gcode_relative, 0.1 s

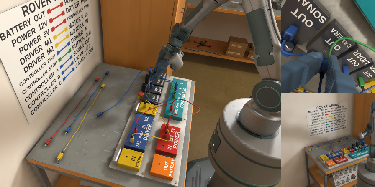R 505 -224 76, 31 29 -91, -51 86 9, 11. Base. Camera 391 710 726, 16 -75 -65, -97 -25 5

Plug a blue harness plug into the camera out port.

G91 G1 X0.2 Y-1.2 Z-2.3 A0.0 B0.0 C0.0 S0.3
